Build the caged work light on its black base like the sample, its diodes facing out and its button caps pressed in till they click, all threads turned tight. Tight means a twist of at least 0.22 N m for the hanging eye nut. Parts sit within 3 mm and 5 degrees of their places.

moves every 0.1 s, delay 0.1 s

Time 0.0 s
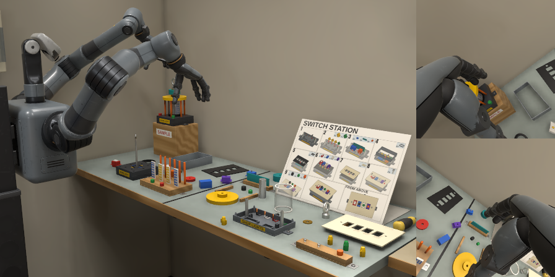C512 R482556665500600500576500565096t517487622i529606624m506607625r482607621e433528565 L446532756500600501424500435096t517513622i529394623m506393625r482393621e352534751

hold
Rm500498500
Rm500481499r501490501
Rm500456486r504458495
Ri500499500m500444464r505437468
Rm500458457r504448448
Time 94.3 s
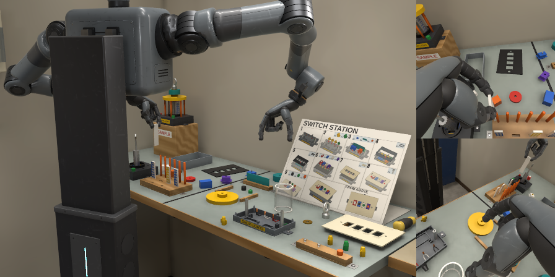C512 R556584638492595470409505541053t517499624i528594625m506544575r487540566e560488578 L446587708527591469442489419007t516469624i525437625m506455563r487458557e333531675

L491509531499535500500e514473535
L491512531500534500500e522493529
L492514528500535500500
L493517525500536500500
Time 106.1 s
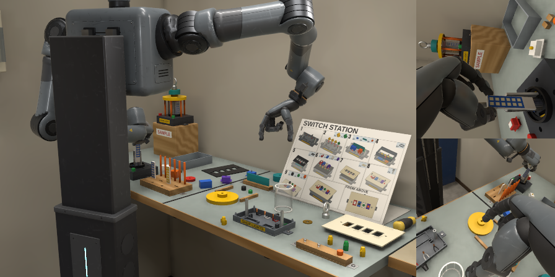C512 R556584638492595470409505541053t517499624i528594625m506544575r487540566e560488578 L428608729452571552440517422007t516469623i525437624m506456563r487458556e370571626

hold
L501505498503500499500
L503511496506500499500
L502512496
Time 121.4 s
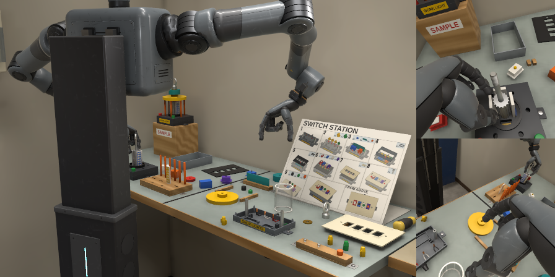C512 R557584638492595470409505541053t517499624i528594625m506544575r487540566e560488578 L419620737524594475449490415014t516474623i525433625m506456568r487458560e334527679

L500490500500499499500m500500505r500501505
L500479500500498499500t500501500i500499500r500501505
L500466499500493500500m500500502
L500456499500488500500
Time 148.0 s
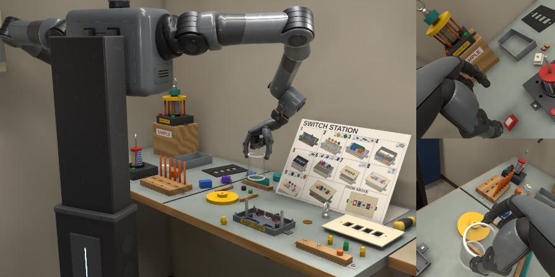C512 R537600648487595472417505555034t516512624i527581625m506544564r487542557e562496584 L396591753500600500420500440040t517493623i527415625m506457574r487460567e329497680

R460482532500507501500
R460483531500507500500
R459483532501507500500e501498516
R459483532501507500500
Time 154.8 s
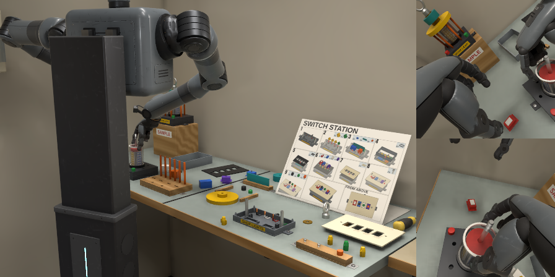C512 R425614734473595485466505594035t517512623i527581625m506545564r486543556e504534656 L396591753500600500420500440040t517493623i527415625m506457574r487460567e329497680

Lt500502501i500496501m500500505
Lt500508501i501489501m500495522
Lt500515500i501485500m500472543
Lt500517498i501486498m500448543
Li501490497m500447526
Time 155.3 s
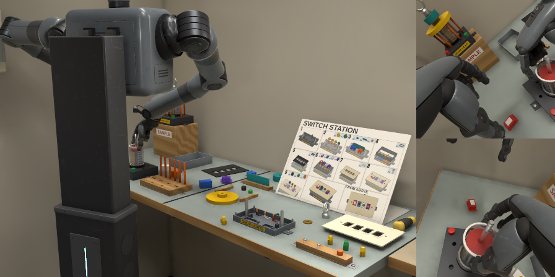C512 R425614734473595485465505594035t517512623i527581625m506545564r486543556e504534656 L396591753500600500420500440065t517504624i528401626m506444609r487460567e329497680

Lm500462507
Lm500481500
hold
hold
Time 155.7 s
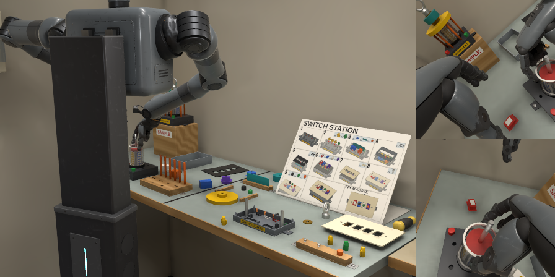C512 R425614734473595485465505594035t517512623i527581625m506545564r486543556e504534656 L396591753501600500420500440096t517512622i529398625m506395625r487460567e329497680

R500501500
R500503500
hold
Rt501508499i499492499
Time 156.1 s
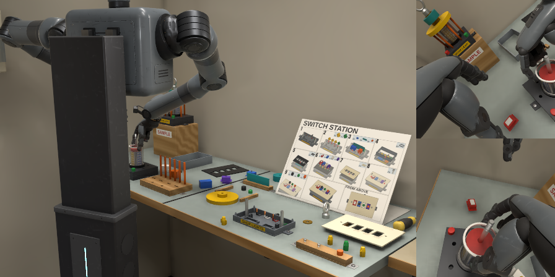C512 R425615734473595485465505594035t517512623i527581625m506545564r486543556e504535656 L396591753500600500420500440096t517512622i529398625m506393625r487460567e329497680

Rt501503500i500497500
Rt500499500i500501500
Rt500499500i500501500
Rt500498500i500502500
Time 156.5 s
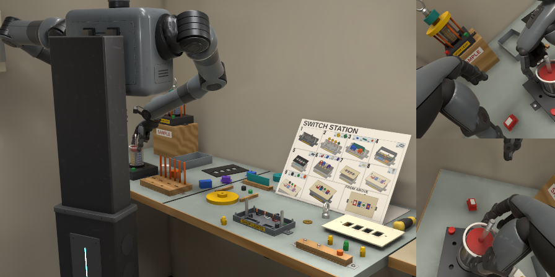C512 R425615734473595485465505594038t516510623i527583625m506545564r486543556e504535656 L396591753500600500420500440096t517512622i529398625m506393625r487460567e329497680

Rt500498500i500502500
Rt500494500i500505500m500500502r500499502
Rm500499505r500498505
Rm500498507r500497506
Rm500499507r500498507
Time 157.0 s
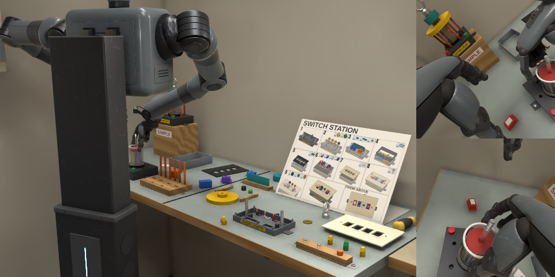C512 R425615734473595485465505594045t516504623i527588625m506544568r487541560e504535656 L396591753501600500420500440096t517512622i529398625m506393625r487460567e329497680

Ri500501500m500500506r500499505
Rr500500504
hold
Rm500500501
hold
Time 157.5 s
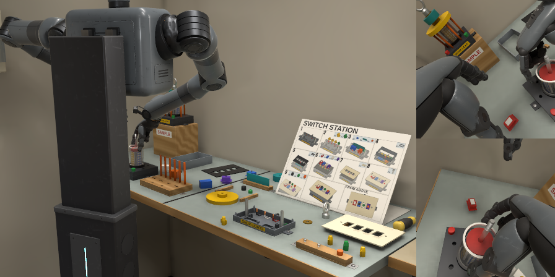C512 R425615734473595485465505594046t516504623i527588625m506544575r487540566e504535656 L396591753500600500420500440096t517512622i529398625m506393625r487460567e329497680

hold
R500499500
R500491500
R501482499 L501500499t500498501i500501500m500503500
R507480497500501500500 L508502493t500493502i499506500m500508500
R516483494501502499500 L517505486500499501500t500489501i499509499m500512500
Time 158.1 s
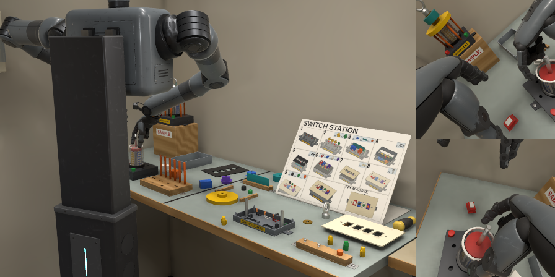C512 R426609734473595486466505594046t516504623i527588625m506544575r487540566e508533656 L398591752501600500420500440095t517510623i528402626m506396625r487460567e329498680

R530488487501503497500e534494490 L528507477t500487501i499507499m500512500
R543493482501505497500e542494483 L536509470501498500500i499507499m500512500
R550497479501505497500 L540511467i499510500m500512500
R551499478501504497500 L541511466500498500500t500496498i499511500m500512500
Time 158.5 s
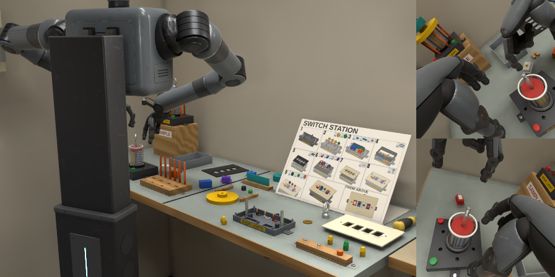C512 R443605727476597490473504596046t516504623i527588625m506544575r487540566e525531649 L412596740500600500422500438068t517497624i527413625m506412625r487460567e328506679

R549500477501504497500 L540511467500497500500t500491499i499511500m500512500
R548501475501505496500e536495470 L539511468t500489500i499512500m500512500
R547501473501505496500 L539511467500498499500t500488500i499512500m500512500
R546501470501505496500 L540511467500498499500t500489500i499512500m500512500e516540499
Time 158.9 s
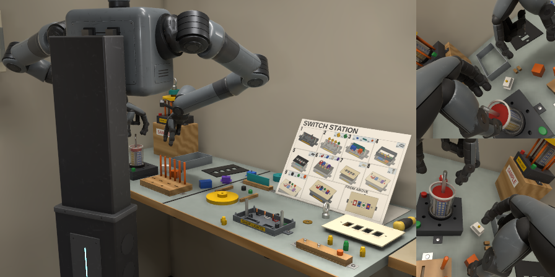C512 R465605716481598494480502598046t516504623i527588625m506544575r487540566e542529635 L430600726500600500424500435043t517486624i526428625m506427625r487460567e332524678

R544502467501505496500 L540512467500498500500t500490500i499506500m500505500e520540499
R542503464501505496500 L539511468500498500500t500490500i500505500m500505500e523540497
R539503462500505496500 L534509472500498500500i500502500m500501500e522534496
R536503460500504496500 L527508477t500498499i500504499m500504499r500500499e520527497
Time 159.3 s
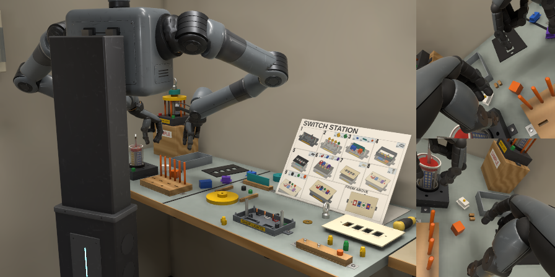C512 R485606701487599497488502599046t516504623i527588625m506544575r487540566e553527617 L447605712500600500426500433024t517475624i525435625m506434625r487460567e341541677

R533503458500504496500 L519506484500499500500t500499500i500501500m500502500r500501500e515518498
R531504455500505496500 L512503490m500501500r500500501
R528504454501505496500 L505501495t500494499i500502499m500501499r500500499
R526504452501505496500 L501501498t500498500i500499500m500499500r500499500
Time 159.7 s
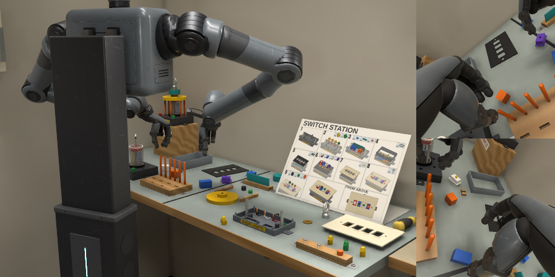C512 R499607682493600499495501600046t516504623i527588625m506544575r487540566e559522596 L453607707500600500427500432020t517473623i525437625m506436624r487460567e346546677

R525504452500504496500 Lt500498500i500500499m500501500
R523505453500504497500 Lt500495499i500502499m500503499r500500499
R520504458500504497500e499479469 Lt501490498i500505499m500506499r500500497
R516503466500503497500 Lt500500501i500498501m500499501r500500501
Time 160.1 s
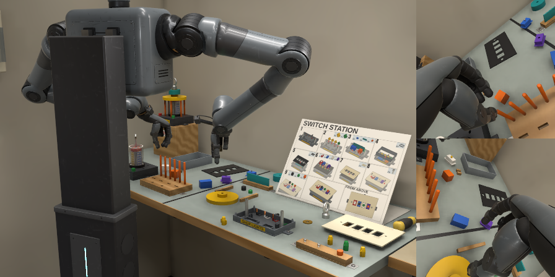C512 R509609661498600500502500600046t516504623i527588625m506544575r487540566e559514578 L453607707500600500426500432012t517467622i525439623m506439623r487460565e346546676

R512503476500502498500
R508502485500502499500 Lm500496501r500500502
R504501493 Lt500502500i500499500
hold
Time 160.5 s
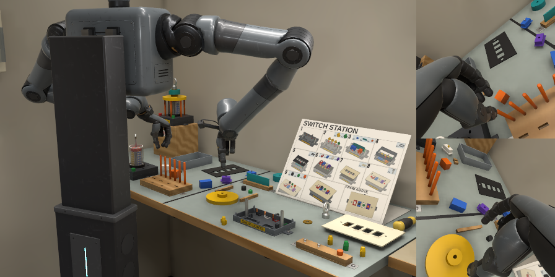C512 R513610654500600501505499600046t516504623i527588625m506544575r487540566e559510573 L453607707500600500426500432018t517470624i525436625m506436625r487460567e346546676

hold
hold
L498508500
L497517499
L497519499
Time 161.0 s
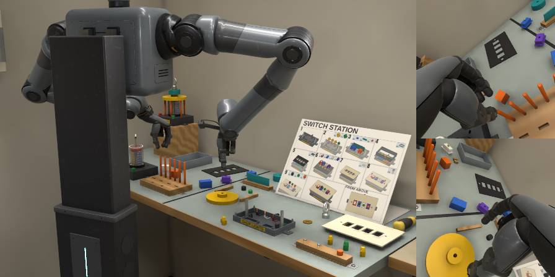C512 R514610654500600501504499600046t516504623i527588625m506544575r487540566e559510573 L452610707500600500426500432018t517470623i525436624m506436625r487460567e346547675

L497518499
L498516499501500500500
L500512499
L500507500
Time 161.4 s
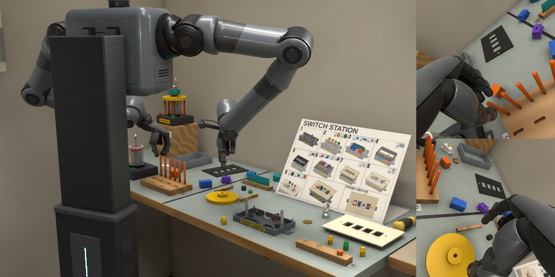C512 R513610654500600500504500600046t516504623i527588625m506544575r487540566e559510573 L452617707500600500426500432018t517470623i525436624m506436625r487460567e347550673

hold
hold
Lt500497500i500502500m500503500
Lt500495500i500504500m500505500
Li500504500m500505500
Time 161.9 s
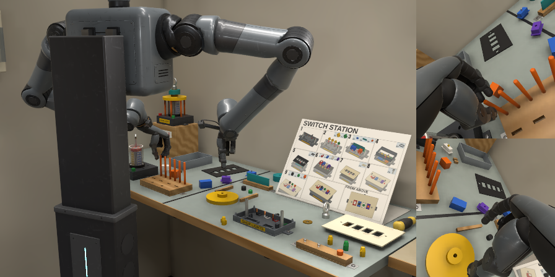C512 R513610654500600500504499600046t516504623i527588625m506544575r487540566e559510573 L452618707500600500426500432015t517469623i525437624m506437625r487460567e347550673

Lt500496500i500504500m500505500
Lt500496500i500505500m500505500
Lt500496500m500505500
Lt500496500i500505500m500506500
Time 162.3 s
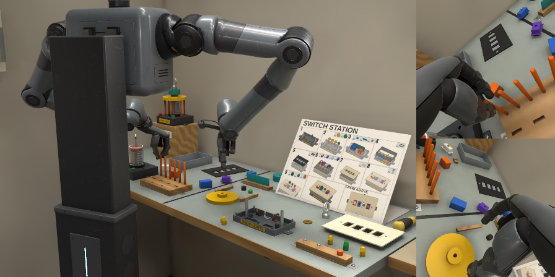C512 R513610654500600501504499600046t516504623i527588625m506544575r487540566e559510573 L452618707500600500426500432004t517464624i524442625m506444625r487460567e347550673

Lt500496500i500505500
Lt500499500i500501500m500501499
Lt500496498i500501499m500501498r500500498
L500499500i500500499r500500497
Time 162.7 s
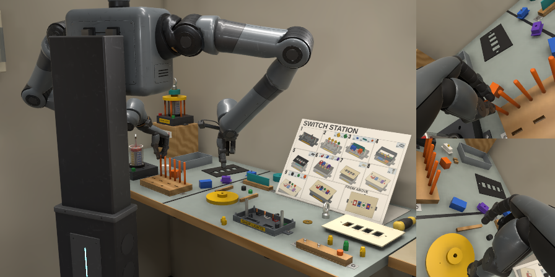C512 R513610654500600501505499600046t516504623i527588625m506544575r487540566e559510573 L452618707500600500426500432000t517462624i524445625m506447625r487460567e347550673

L500490500t500494498i500503499m500504499r500500497
L499481501t500495499r500500497
L497478506
L495478512500499500500
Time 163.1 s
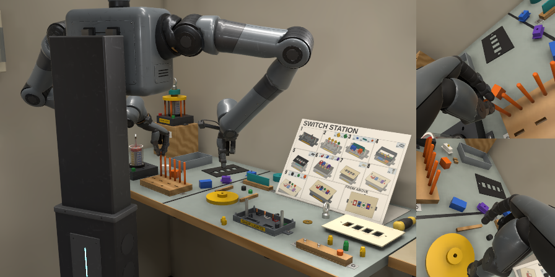C512 R514610654500600500504500600046t516504623i527588625m506544575r487540566e559510573 L451613707500600500426500432000t517461623i524445625m506448625r487459563e345547674

L490474523e491479514
L485471531500499500500e487471516
L481469534500498500500e485468514
L478468533
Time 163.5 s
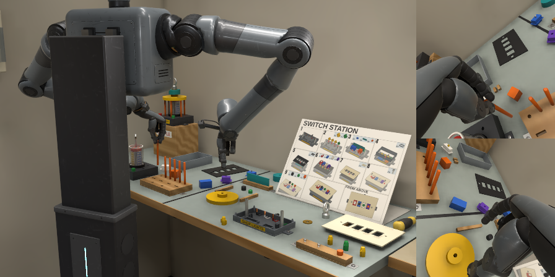C512 R514610654500600501505499600046t516504623i527588625m506544575r487540566e559510573 L446601718500600501428501431000t517461623i524445625m506448625r487459562e340536680

L476466531500499499500
L474466529500498499500
L471466526501498500500
L469467522
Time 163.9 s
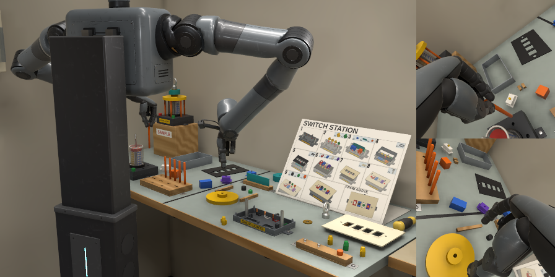C512 R513610654500600500504499600046t516504623i527588625m506544575r487540566e559510573 L435586732501600501430501429000t517461623i524445625m506448625r487459562e333519682

L468471518500499500500
L470476514500498500500
L473488511
L478503508500499500500
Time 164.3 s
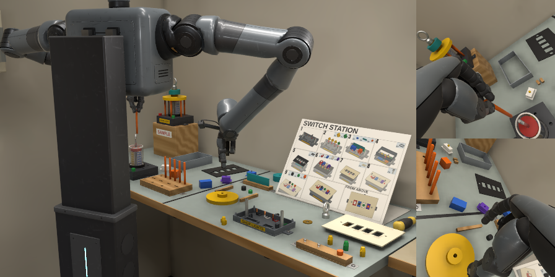C512 R513610654500600500504500600046t516504623i527588625m506544575r487540566e559510573 L421574739501600502431502427000t517461623i524445625m506448625r487459562e327502678

L485522506500498500500
R500500500 L490539504
L495548502501499500500
L498549501501499500500
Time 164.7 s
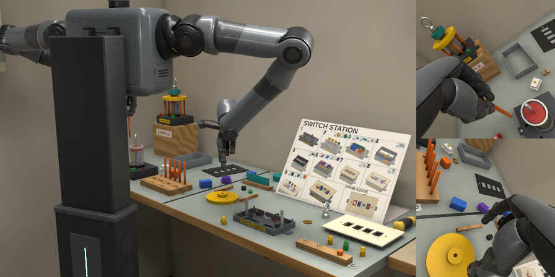C512 R513610654500600501504499600046t516504623i527588625m506544575r487540566e559510573 L415586741501600502433502426000t517461623i524445625m506448625r487459562e327510676

L500543500e506534498
L500535499500499500500e506527497
L500525499e504519497
L500516499
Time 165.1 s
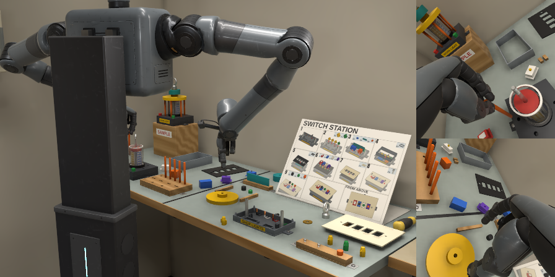C512 R513610654500600500505499600046t516504623i527588625m506544575r487540566e559510573 L415604741501600502434502425000t517461623i524445625m506448625r487459562e329523675

L500507500
hold
hold
hold
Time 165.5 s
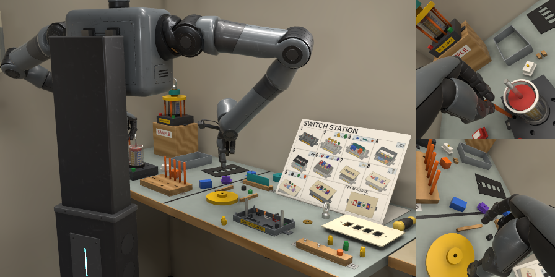C512 R513610654500600500505500600046t516504623i527588625m506544575r487540566e559510573 L415607741501600502434502425000t517461623i524445625m506448625r487459562e330524675

hold
L501505499
L502509498501499499500t501496499i500504499m500501500r500499499
L501509498
L500507499500500500500
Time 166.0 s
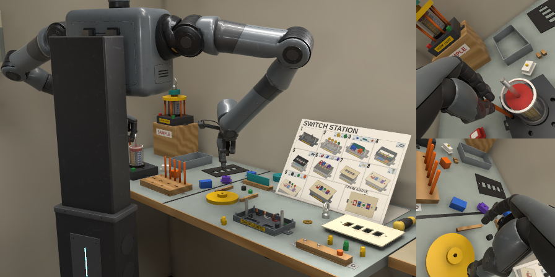C512 R513610654500600500504500600046t516504623i527588625m506544575r487540566e559510573 L416610741502600503434504425000t517461624i524446625m506448625r487459562e330528674

L500505500
L500504500
hold
L500503500
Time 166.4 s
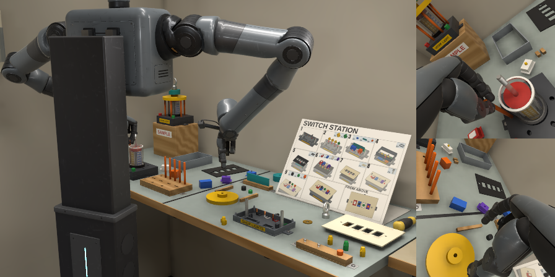C512 R514610654500600501504499600046t516504623i527588625m506544575r487540566e559510573 L416611741502600503434503425000t517461624i524446625m506448625r487459561e331528674

hold
hold
L499499499
L500495499
L500493500
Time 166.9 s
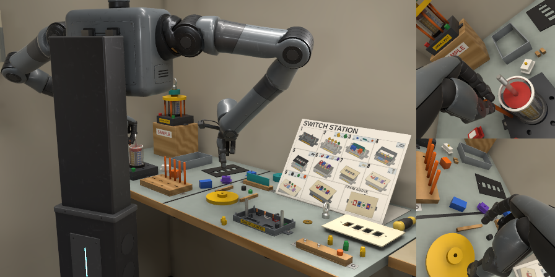C512 R513610654500600500504500600046t516504623i527588625m506544575r487540566e559510573 L416610741502600503434503425000t517461624i524446625m506448625r487459561e330528674

L500494500
L500496500
hold
hold
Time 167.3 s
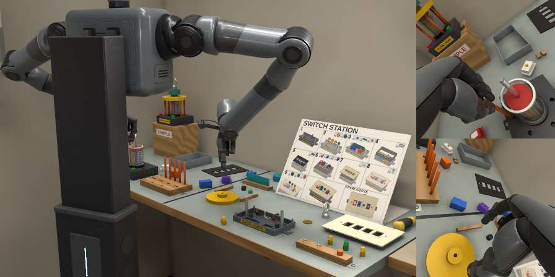C512 R513610654500600501504499600046t516504623i527588625m506544575r487540566e559510573 L416608741502600503434503425000t517461624i524446625m506448625r487459561e330526674

hold
L500503499502500500500
L500505499503500500500
L500505499
L500505500501500500500
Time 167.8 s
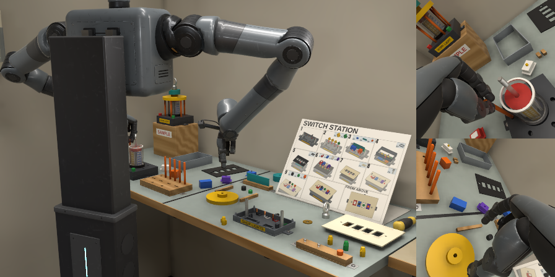C512 R513610654500600500504500600046t516504623i527588625m506544575r487540566e559510573 L416610741502600505434505425000t517461624i524446625m506448625r487459561e330529673

L500505500
L500505500
hold
hold
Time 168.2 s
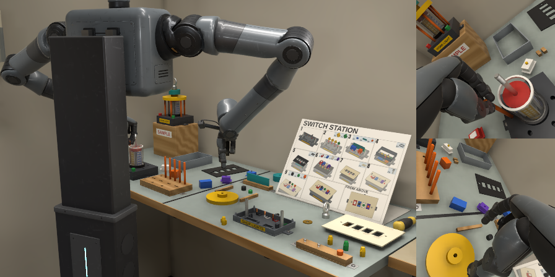C512 R513610654500600500505500600046t516504623i527588625m506544575r487540566e559510573 L416612741502600506434505425000t517461624i524446625m506448625r487459561e331530672

hold
L500503500
L500507500
L500508500
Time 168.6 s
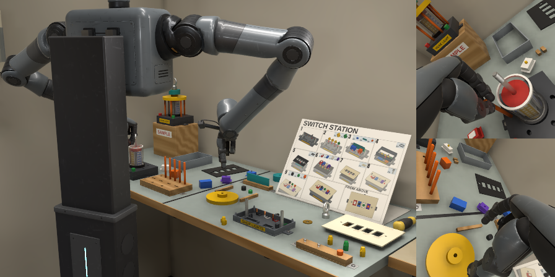C512 R513610654500600501504499600046t516504623i527588625m506544575r487540566e559510573 L416613741502600506434506425000t517461624i524446625m506448625r487459561e331532672

L499507501t500497499i500502499
L500504500t500499500i500501500
Lt500501500i500499500m500499500
Lt500501500i500499500m500498500
